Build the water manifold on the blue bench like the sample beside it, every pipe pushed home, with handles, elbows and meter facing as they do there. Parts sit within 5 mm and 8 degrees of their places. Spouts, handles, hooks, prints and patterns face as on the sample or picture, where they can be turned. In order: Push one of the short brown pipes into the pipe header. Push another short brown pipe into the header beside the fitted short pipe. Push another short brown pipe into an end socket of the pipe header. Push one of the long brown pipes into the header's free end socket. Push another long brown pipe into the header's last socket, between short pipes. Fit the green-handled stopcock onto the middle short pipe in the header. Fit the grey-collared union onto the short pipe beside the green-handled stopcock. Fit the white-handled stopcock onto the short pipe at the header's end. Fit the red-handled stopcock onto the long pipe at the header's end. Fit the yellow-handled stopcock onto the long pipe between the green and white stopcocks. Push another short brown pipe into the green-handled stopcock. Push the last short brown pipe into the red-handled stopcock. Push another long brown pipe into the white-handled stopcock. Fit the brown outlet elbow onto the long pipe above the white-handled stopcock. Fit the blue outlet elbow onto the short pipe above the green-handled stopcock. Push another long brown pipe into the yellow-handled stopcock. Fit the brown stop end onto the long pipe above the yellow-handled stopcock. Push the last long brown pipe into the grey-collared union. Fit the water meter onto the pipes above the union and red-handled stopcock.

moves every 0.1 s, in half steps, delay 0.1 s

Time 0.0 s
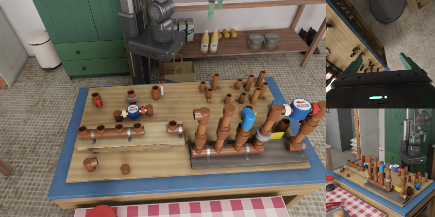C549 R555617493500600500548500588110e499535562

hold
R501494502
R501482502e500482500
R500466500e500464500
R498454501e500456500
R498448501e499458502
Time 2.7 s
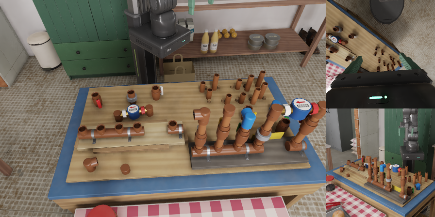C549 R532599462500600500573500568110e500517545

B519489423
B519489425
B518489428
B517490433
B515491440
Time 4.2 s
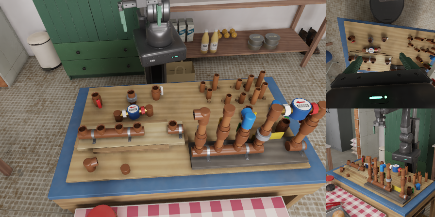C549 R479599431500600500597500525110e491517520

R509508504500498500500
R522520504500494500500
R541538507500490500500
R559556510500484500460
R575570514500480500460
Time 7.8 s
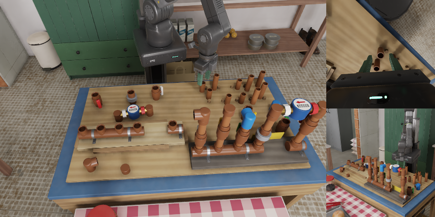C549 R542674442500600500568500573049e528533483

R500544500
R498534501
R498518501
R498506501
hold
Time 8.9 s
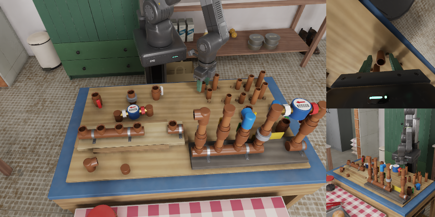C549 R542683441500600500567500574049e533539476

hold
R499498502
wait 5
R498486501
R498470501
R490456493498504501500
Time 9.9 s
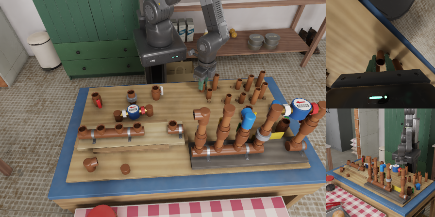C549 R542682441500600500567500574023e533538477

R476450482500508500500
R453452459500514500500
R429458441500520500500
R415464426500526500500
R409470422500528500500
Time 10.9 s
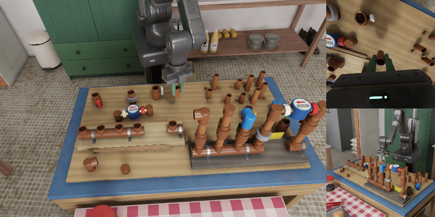C549 R507662411501600500590499544023e506533471

R409472422499528502500
R410472424498528501500
R414474425498526501500
R423478433500524500500
R434484442500522500500
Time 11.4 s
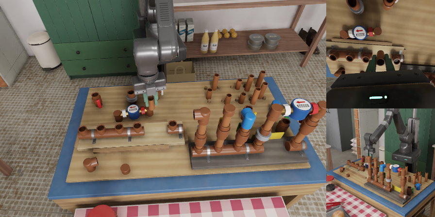C549 R482655389500600500598500519023e494539461

R448498455498516501500
R464512469499512502500
R481530485
R495540497500502500500
R502534501
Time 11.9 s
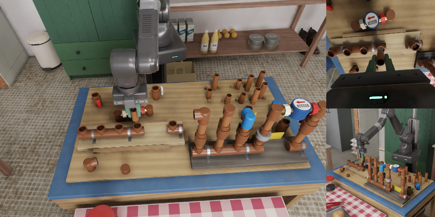C549 R469656377500600500600500505023e488546452

R503522503
hold
hold
hold
hold
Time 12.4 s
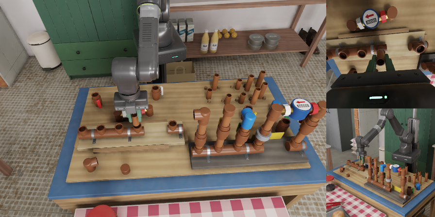C549 R469662377500600500600500504023e488548450

hold
hold
hold
R503498503
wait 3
R501502502
R502508501
R503512503
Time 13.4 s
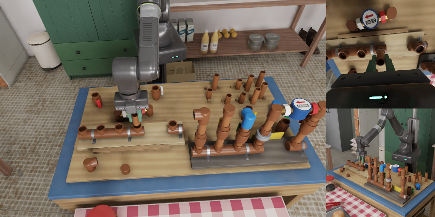C549 R470662377500600500600500504023e488548450

R503512503
R501516502
R501518502
R501518504
hold
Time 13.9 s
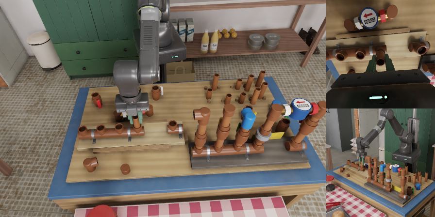C549 R470665377500600500600500504023e488550448

hold
hold
R501522504
R501534504
R501542504
R501544504
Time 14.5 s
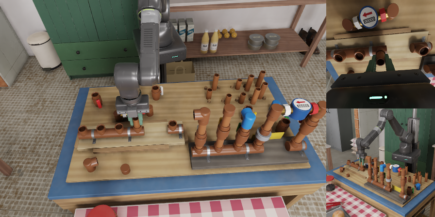C549 R470668377500600500600500505023e488551447

R501542504
R501546504
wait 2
R501544504
R501540504
hold
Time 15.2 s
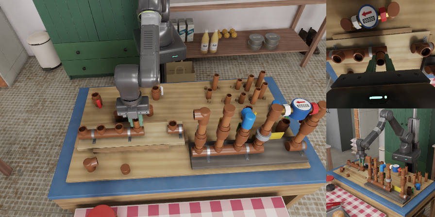C549 R470669377500600500600500504023e488552446

hold
R501522504500500500510
R501508504500500500514
R501504504
hold
hold
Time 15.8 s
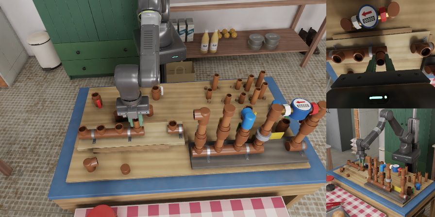C549 R470669377500600500600500504027e488552447

R501496502500500500500
R501482504
R501468502
R502452501
R506446507500498500500
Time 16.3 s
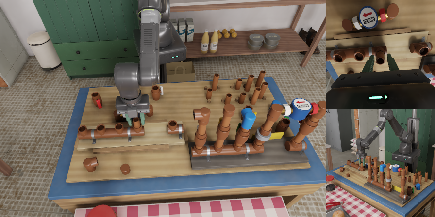C549 R470666377500600500600500504037e488550448

R526454520500492500500
R552472537500486500512
R580492554500478500500
R596506566500472500500
R604512572500470500500
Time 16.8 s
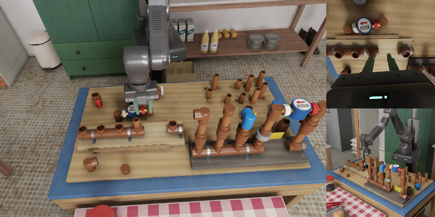C549 R481657384500600500599500515037e494542457

R606514574500470500500
R606516572500470500500
R604516572500470500500
R604518572500470500500
R606516572501470498500
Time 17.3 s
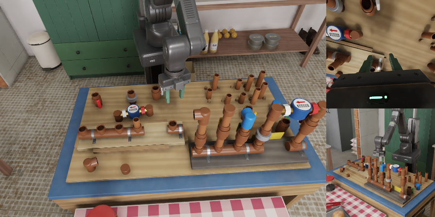C549 R509661404499600500591501542049e508535468

R604516572501470498500
R601516571500470500500
R593516565500472500500
R580516556499476498500
R560520543501482498500
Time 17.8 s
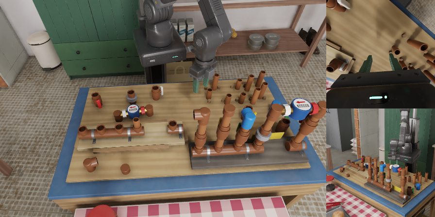C549 R538666423499600499575501566049e522534477

R544524531502488499500
R524524518500492500500
R509518508
R499508502
R498502501
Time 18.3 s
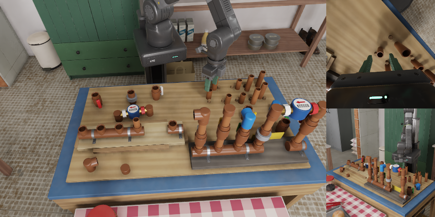C549 R548672430499600500567501574049e530536478

hold
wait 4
R496498501
hold
R496500501
hold
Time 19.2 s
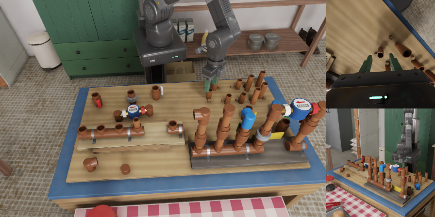C549 R548672430500600500567501574049e530536478

hold
R498510501
R500524500
R500538500
R501542502
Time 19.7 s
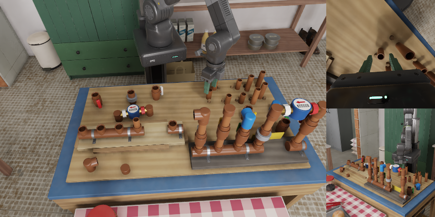C549 R548676429500600500567501574049e531538476

R499534502
R498518501
R498506501499500498500
hold
hold
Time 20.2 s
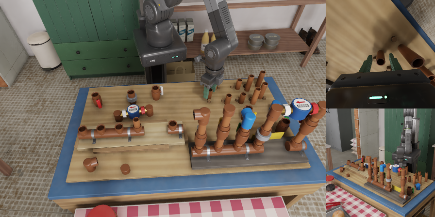C549 R548683429500600500567500574049e535542472

R499498502500500500460
R499498502500500500460
R499498502500500500460
R498498501500500500460
R498498501500500500476
hold
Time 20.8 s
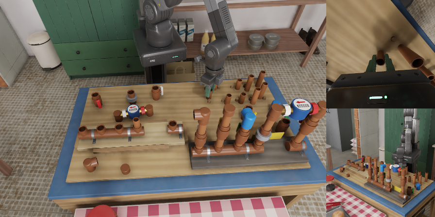C549 R548683429500600500567500574023e535542472

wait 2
R499486502
R496470501
R485456500500502500500
R469452494500506500500
R437456483500514500500
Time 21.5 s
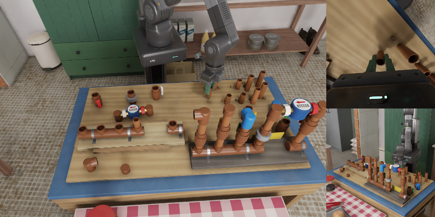C549 R547677429500600500568500574023e531539475

R407464474500520500500
R387474470500524500500
R381480467500524500500
R379480464500524500500
R380480459501526502500
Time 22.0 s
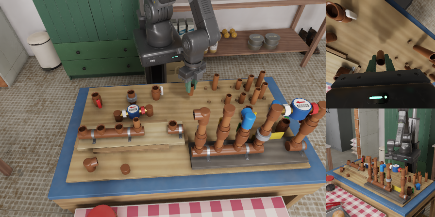C549 R522668422501600500580499560023e515533474

R383480454499526502500
R385480447499524502500
R389480440501524502500
R394482434501526502500
R399482429498526501500
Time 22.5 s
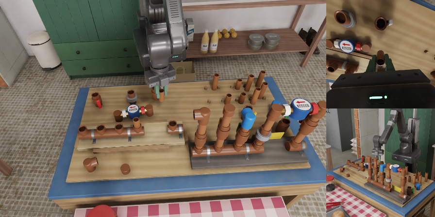C549 R491663408501600500592499539023e498534468

R402480424498526501500
R407480422501524502500
R412482423501524502500
R422486431498522501500
R434492442498518501500
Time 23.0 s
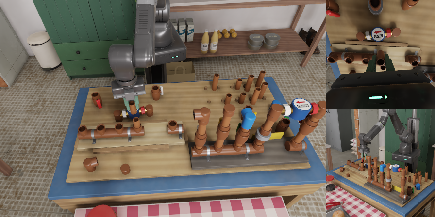C549 R464658387500600501599500516023e485542457

R453506457498514501500
R470518473498508501500
R486520487500504500500
R495516497
R501510504
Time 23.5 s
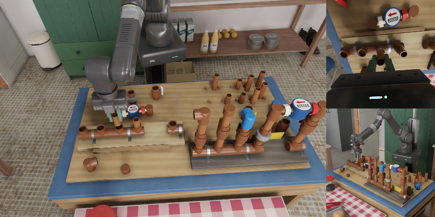C549 R452660377501600500600499505023e479550449

hold
hold
hold
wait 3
R505496503
hold
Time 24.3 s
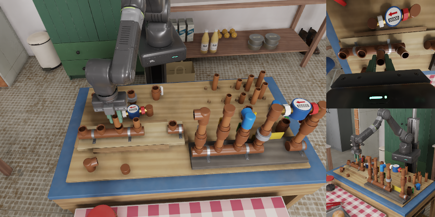C549 R452662376501600500600499505023e479551448

R503498503
hold
hold
R501502502
R501506502
R501510502
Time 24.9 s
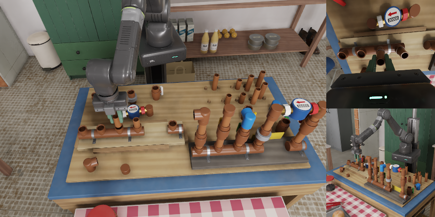C549 R452662377501600500600499505023e479551448

R503512503
R503514503
R501518502
R501528502
R501538502
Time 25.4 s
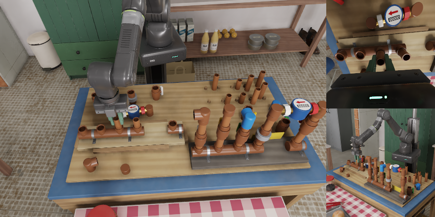C549 R452666376500600500600500505023e479552447

R501542504500500500500
R501546504
R501542504
R501546504
hold
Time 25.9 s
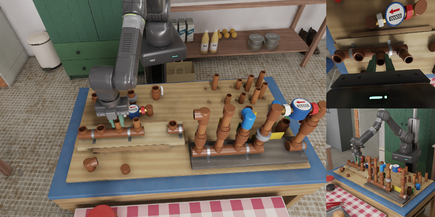C549 R452668376500600500600500505023e478554445

hold
R501544504
R501542504
R501540504
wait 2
R501522504500500500510
R501508504500500500514
R501504504
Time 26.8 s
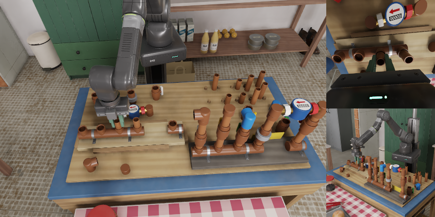C549 R452668376500600500600500505023e479554445

hold
hold
R501492502
R501482502
R502468501
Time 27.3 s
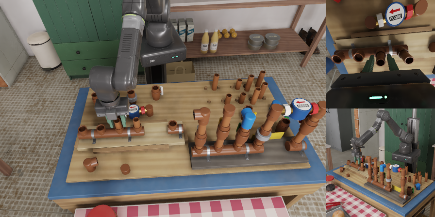C549 R452668377500600500600500505037e479554446

R505452503
R512444507500498500500
R538452516500490500500
R568472528500482500500
R598490539500476500500
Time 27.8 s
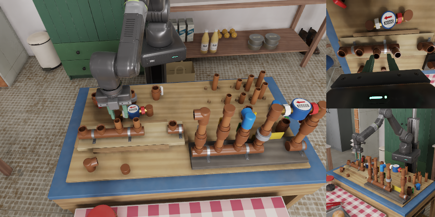C549 R458657379500600500600500510037e481547451

R614500544500472500512
R619506547500470500500
R620508549500468500500
R622508549500468500500
R621508547500468500500
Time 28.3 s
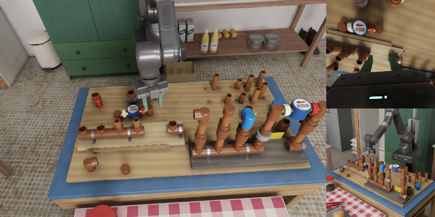C549 R486657389500600500594500534045e496539460

R619508547500468500500
R619508547502470499500
R619508547502470499500
R619508547499470498500
R619508547499468498500
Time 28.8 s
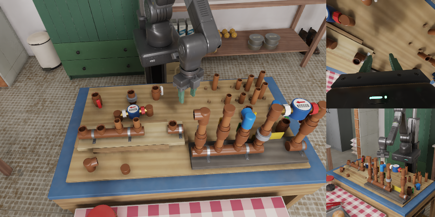C549 R523660403499600500578501563049e512537468

R619508547499468498500
R617510548500470500500
R615512546502470499500
R605516541501472498500
R589522535499476498500
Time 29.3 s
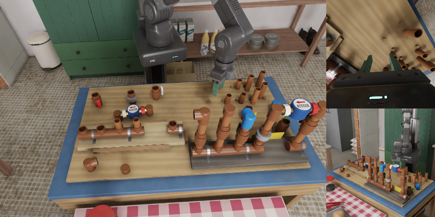C549 R555663415499600500556500583049e528538475

R566530527499484498500
R544534517499490498500
R521528509500494500500
R505520505
R499510502
